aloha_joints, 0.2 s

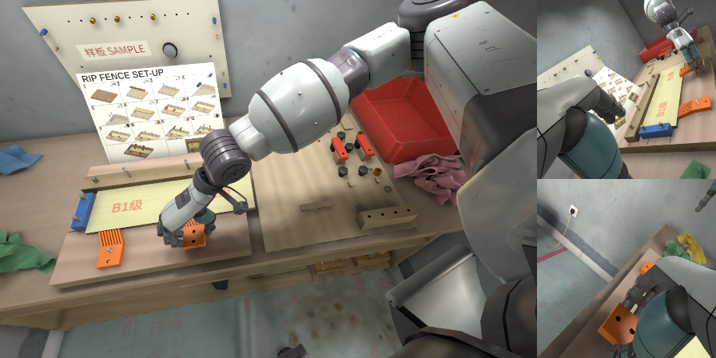R joints 105 42 -117 128 66 -31 10, 443 24 95, 0 2 -100, 11 99 2, 49, tips 22 25 153, 30 97 155, 5 92 153. L joints 84 77 -74 79 144 -74 -87, 636 511 241, 9 -33 -94, -22 91 -35, 119, tips 21 14 152, 30 -130 154, 6 -130 154. Torso joints 528. Base. Head -27 54. Camera 143 -34 655, 53 -27 -81, -46 -89 0
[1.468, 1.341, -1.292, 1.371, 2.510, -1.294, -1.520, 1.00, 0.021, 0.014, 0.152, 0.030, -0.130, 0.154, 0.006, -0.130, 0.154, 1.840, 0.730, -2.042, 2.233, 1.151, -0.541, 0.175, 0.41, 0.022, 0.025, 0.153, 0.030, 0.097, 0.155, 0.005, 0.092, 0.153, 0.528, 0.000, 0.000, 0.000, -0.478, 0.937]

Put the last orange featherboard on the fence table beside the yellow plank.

[1.468, 1.341, -1.293, 1.372, 2.510, -1.293, -1.520, 1.00, 0.021, 0.014, 0.152, 0.030, -0.130, 0.154, 0.006, -0.130, 0.154, 1.817, 0.745, -2.039, 2.240, 1.094, -0.521, 0.171, 0.29, 0.026, 0.051, 0.147, 0.029, 0.075, 0.151, 0.006, 0.086, 0.152, 0.528, 0.000, 0.000, 0.000, -0.477, 0.937]
